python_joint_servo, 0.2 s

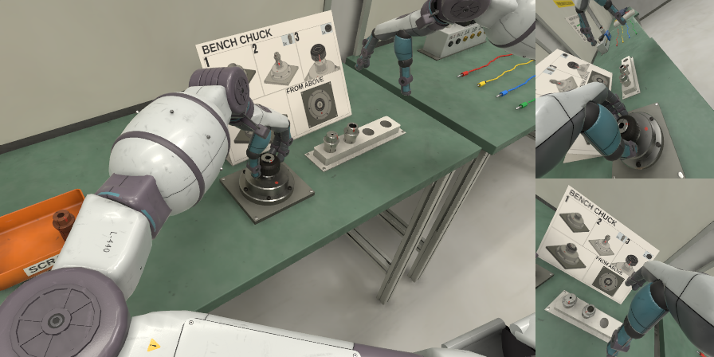R joints 135 40 -76 106 72 -86 54, 777 -68 211, 0 -1 -100, 98 20 0, 119, tips 21 -13 152, 30 129 154, 6 130 155. L joints 142 65 -100 107 112 -59 -26, 714 256 86, -1 1 -100, -46 89 1, 56, tips 23 -18 154, 31 -96 155, 6 -94 155. Torso joints 283. Camera 111 528 669, 66 -30 -69, -39 -92 3
right.servo_j([2.357, 0.694, -1.329, 1.848, 1.255, -1.493, 0.938])
right.gripper.move(0.119)
right.move_thumb(0.021, -0.013, 0.152)
right.move_index(0.030, 0.129, 0.154)
right.move_middle(0.006, 0.130, 0.155)
left.servo_j([2.479, 1.133, -1.749, 1.860, 1.963, -1.026, -0.446])
left.gripper.move(0.056)
left.move_thumb(0.023, -0.018, 0.154)
left.move_index(0.031, -0.096, 0.155)
left.move_middle(0.006, -0.094, 0.155)
torso.move(0.283)

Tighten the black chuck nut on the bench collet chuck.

right.servo_j([2.356, 0.694, -1.330, 1.849, 1.253, -1.492, 0.938])
right.move_middle(0.006, 0.131, 0.155)
left.servo_j([2.530, 1.167, -1.799, 1.966, 1.710, -0.951, 0.007])
left.gripper.move(0.069)
left.move_thumb(0.022, -0.013, 0.154)
left.move_index(0.030, -0.101, 0.155)
left.move_middle(0.006, -0.101, 0.155)
